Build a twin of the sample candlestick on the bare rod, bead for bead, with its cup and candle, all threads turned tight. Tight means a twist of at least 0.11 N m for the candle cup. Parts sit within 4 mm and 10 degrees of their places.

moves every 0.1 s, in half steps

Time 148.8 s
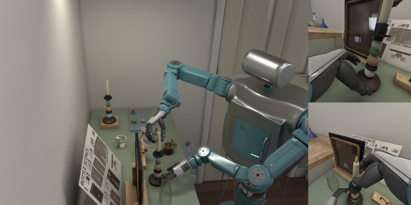C529 R509702533519580443405499467024t515527624i524565625m506568625e532659640 L521751526428564527543512589086t513505624i521404625m504404626e620719491

R456462534t500487500i500514500m500512500 L572484473e546520441
R431470537t500490500 L566486475e544514451
R418478536 L549492481e532510464
R419482534i500502500 L531496489
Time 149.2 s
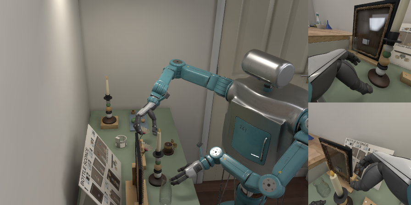C529 R494695540519580443405499467047t515516624i524578625m506578625e535659644 L533749521428564527544512589084t515503624i521404625m504404626e629723480

R436486525 L515500495
R457492515 L504500500
R480496507
hold
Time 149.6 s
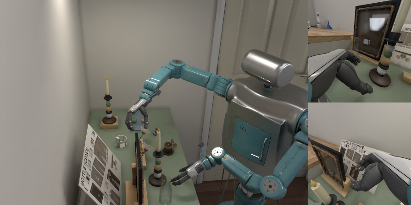C529 R486693543519580443406499467048t515515624i524578625m506578625e535658644 L534748521428564527544512589084t515503624i521404625m504404626e630723479

hold
L500500500
hold
hold
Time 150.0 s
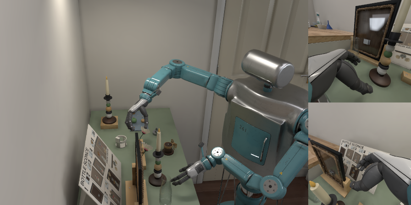C529 R487693543519580443405499467048t515515624i524578625m506578625e535658644 L534748521428564527544512589084t515503624i521404625m504404626e630723479

hold
R502500501
hold
hold
hold
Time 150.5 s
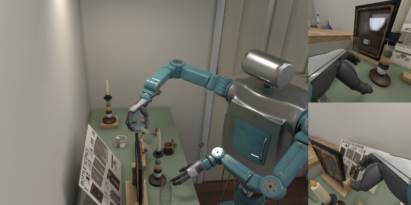C529 R487693543519580443405499467048t515515624i524578625m506578625e535659644 L534748521428564527544512589084t515503624i521404625m504404626e630723479

hold
hold
hold
hold
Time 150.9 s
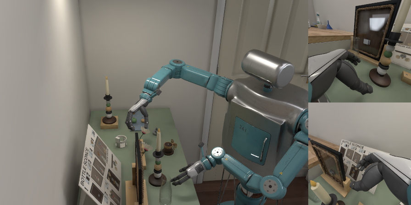C529 R487693543519580443405499467048t515515624i524578625m506578625e535659644 L534748521428564527544512589084t515503624i521404625m504404626e630723479

hold
hold
hold
hold
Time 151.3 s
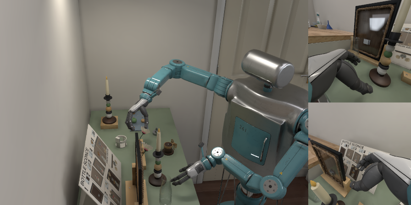C529 R487693543519580443405499467048t515515624i524578625m506578625e535659644 L534748521428564527544512589084t515503624i521404625m504404626e630723479

done
